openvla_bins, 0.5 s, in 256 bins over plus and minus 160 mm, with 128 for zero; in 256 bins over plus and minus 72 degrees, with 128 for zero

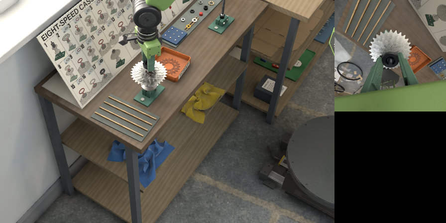R -64 -156 1770, -1 63 78, -40 -71 58, 38. Base. Camera 1427, 1 -63 -78

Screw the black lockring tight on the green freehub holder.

128 128 128 128 177 189 71 128 128 128
